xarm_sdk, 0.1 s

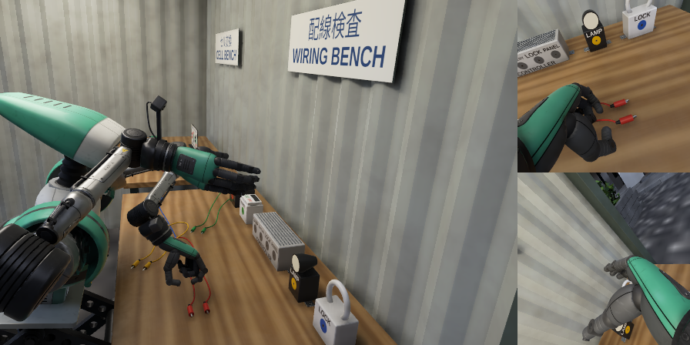R 445 -237 406, 92 34 -21, 33 -94 -8, 96, tips 15 -12 123, 21 106 124, 4 106 125, -13 107 122, -28 104 102. L 338 -150 53, -4 -38 -92, -99 -7 8, 14, tips 18 -27 106, 17 -67 108, 6 -43 75, -10 -40 66, -21 -39 60. Base. Camera 240 -956 625, 32 90 -30, 95 -32 5
right.set_servo_cartesian([445.0, -236.5, 405.7, -159.0, -76.9, -1.2])
right.set_gripper_position(850)
right.move_thumb(14.9, -12.0, 123.1)
right.move_index(21.1, 105.6, 124.2)
right.move_middle(3.9, 106.3, 125.3)
right.move_ring(-12.6, 106.7, 121.6)
right.move_little(-28.1, 104.4, 102.2)
left.set_servo_cartesian([338.3, -149.8, 53.2, 175.2, -21.9, -84.0])
left.set_gripper_position(122)
left.move_thumb(17.6, -26.5, 106.4)
left.move_index(17.2, -67.4, 107.7)
left.move_middle(6.0, -43.4, 74.5)
left.move_ring(-9.8, -40.1, 66.1)
left.move_little(-21.2, -38.9, 59.6)
base.move(0.0, 0.0, 0.0)

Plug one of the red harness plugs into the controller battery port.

right.set_servo_cartesian([444.9, -235.9, 405.9, -159.2, -76.9, -1.0])
left.set_servo_cartesian([337.9, -173.3, 39.1, 179.6, -24.5, -88.5])
left.move_index(17.4, -68.2, 107.7)
left.move_middle(6.0, -43.4, 74.7)
left.move_ring(-9.7, -40.1, 66.5)
left.move_little(-20.9, -38.7, 60.2)
base.move(-0.1, 0.1, 0.0)
